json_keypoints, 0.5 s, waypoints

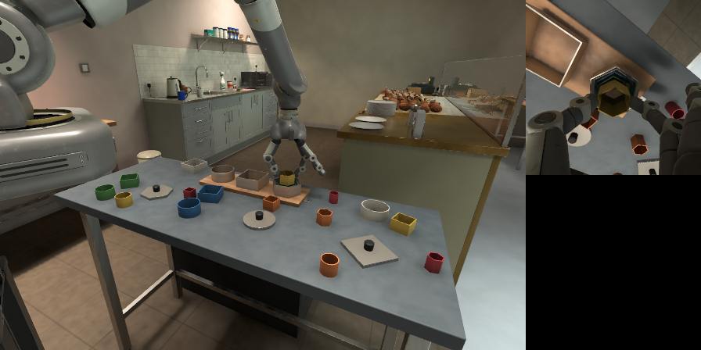R 677 48 944, 0 -1 -100, 82 -58 0, 45, tips 0 -35 176, 30 111 168, 0 34 178, -30 113 166. Base. Camera 77 -549 1271, 59 71 -38, 77 -64 0
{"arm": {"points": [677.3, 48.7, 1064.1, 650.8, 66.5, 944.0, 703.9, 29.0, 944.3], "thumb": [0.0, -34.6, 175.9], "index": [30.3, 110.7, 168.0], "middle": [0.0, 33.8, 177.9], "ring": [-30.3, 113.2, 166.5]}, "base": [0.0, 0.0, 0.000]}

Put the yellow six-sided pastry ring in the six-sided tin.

{"arm": {"points": [675.8, 49.1, 1048.2, 656.4, 62.0, 927.9, 697.9, 33.5, 928.7], "thumb": [0.0, -31.1, 175.2], "index": [30.3, 110.6, 168.1], "middle": [0.0, 28.3, 177.0], "ring": [-30.3, 113.6, 166.2]}, "base": [0.2, 0.0, 0.000]}
